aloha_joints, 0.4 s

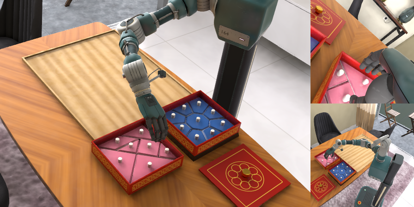R joints 65 33 -63 80 89 -53 -33, 645 -9 852, 14 19 -97, 39 89 23, 57, tips 15 13 124, 21 85 125, 4 85 125, -12 88 122, -28 94 107. Torso joints 591. Base. Camera 1622 486 1909, -68 -35 -65, -53 84 9
[1.139, 0.570, -1.096, 1.388, 1.555, -0.918, -0.582, 0.59, 0.015, 0.013, 0.124, 0.021, 0.085, 0.125, 0.004, 0.085, 0.125, -0.012, 0.088, 0.122, -0.028, 0.094, 0.107, 0.591, 0.000, 0.000, 0.000]

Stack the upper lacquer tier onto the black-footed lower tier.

[0.920, 0.666, -0.843, 1.343, 1.890, -0.873, -1.091, 0.37, 0.015, 0.021, 0.124, 0.021, 0.072, 0.125, 0.004, 0.073, 0.125, -0.012, 0.071, 0.122, -0.028, 0.073, 0.109, 0.591, 0.000, 0.000, 0.000]
